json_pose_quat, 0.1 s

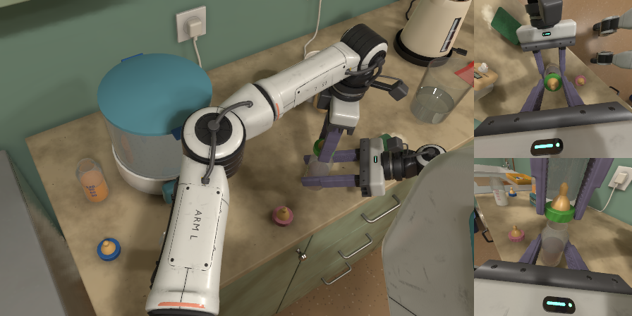R 587 111 45, -3 91 -41, 100 3 0, 52. L 587 94 141, 0 0 -100, -100 -6 0, 45. Camera 15 193 809, 59 9 -80, 23 -97 6
{"right": {"position": [0.587, 0.111, 0.045], "rotation": [0.391, -0.584, -0.603, -0.377], "gripper": 0.052}, "left": {"position": [0.587, 0.094, 0.141], "rotation": [0.001, -0.728, 0.685, 0.003], "gripper": 0.045}}

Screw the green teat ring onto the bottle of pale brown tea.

{"right": {"rotation": [0.390, -0.584, -0.604, -0.377], "gripper": 0.042}, "left": {"position": [0.588, 0.091, 0.135], "rotation": [0.001, -0.762, 0.647, 0.003], "gripper": 0.035}}
